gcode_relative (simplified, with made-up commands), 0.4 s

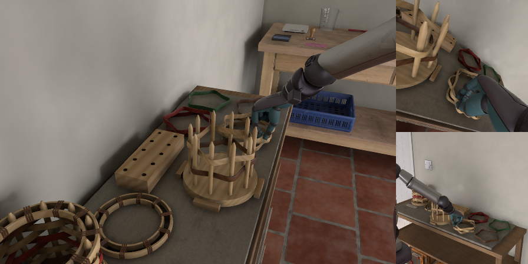R 493 -141 58, 0 0 -100, 99 -17 0, 0, tips 15 40 125, 24 53 126, 6 53 126, -10 40 66, -21 39 59. Base. Camera 390 637 525, 31 -80 -52, -93 -36 1

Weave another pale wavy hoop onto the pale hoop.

G91 G1 X0.2 Y0.1 Z14.5
M100 (thumb) 4.8 24.5 -18.5
M100 (index) -3.6 -12.1 -7.1
M100 (middle) -1.1 -11.6 -8.7
M100 (ring) 0.1 -0.1 -3.6
M100 (little) 0.9 0.2 -3.6
